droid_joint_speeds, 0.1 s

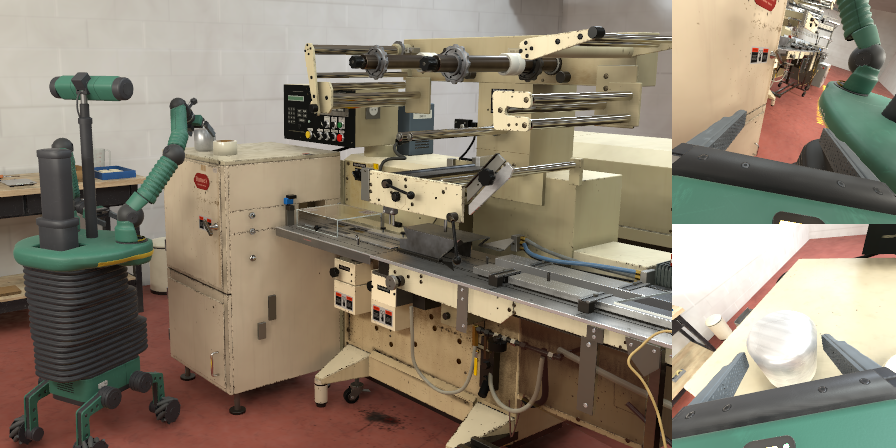R joints 39 41 108 58 105 -73 25, 650 -117 1286, 82 16 -55, 19 -98 0, 110. L joints 45 32 6 129 46 86 18, 314 154 888, -2 -97 -25, -100 1 3, 110. Torso joints 493. Base. Camera -2371 -2513 1622, 86 47 -20, 48 -88 0

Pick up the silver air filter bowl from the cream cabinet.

[-0.29, 0.13, -0.25, -0.16, -0.12, 0.11, -0.04, 0.00, 0.00, 0.01, 0.00, -0.01, 0.00, 0.00, 0.00, 0.00, 0.000, 0.000, 0.000, 0.00]
